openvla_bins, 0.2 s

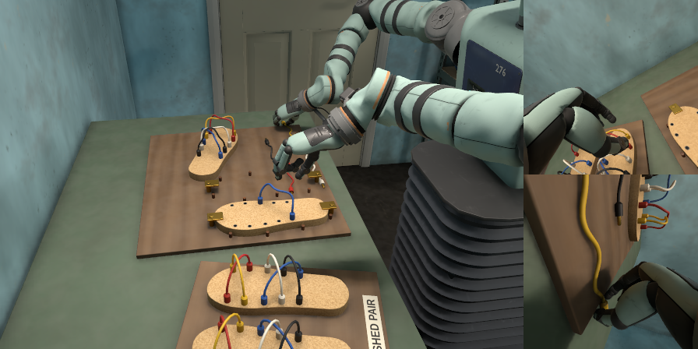R 65 -157 1338, -12 28 95, -98 11 -16, 9, tips 13 24 105, 13 55 106, 5 36 62. L 48 -1 763, -27 70 66, 91 -4 41, 15, tips 12 -20 104, 13 -59 105, 5 -37 62. Base. Camera 632, 0 -83 -56

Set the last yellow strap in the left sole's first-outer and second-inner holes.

129 128 128 128 128 128 27 128 128 128 128 128 128 128 128 128 128 128 128 128 128 128 47 128 128 128 128 128 128 128 128 128 128 128 128
